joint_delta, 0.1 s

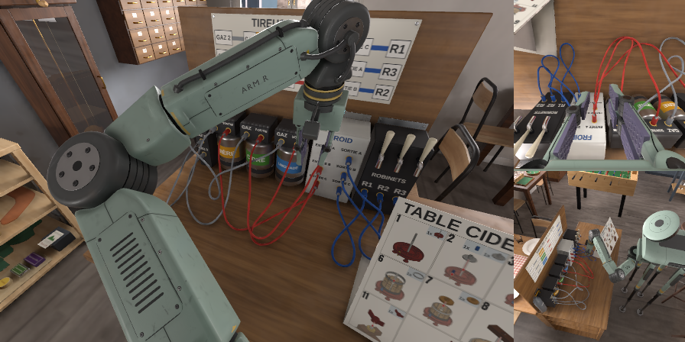R joints -70 108 57 109 -111 -105 -48, 651 72 285, 21 0 -98, 0 100 0, 32. Torso joints 601. Base. Camera 236 32 562, 72 30 -63, 38 -92 0

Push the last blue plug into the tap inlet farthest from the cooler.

R413504475521471504534528 B500500500
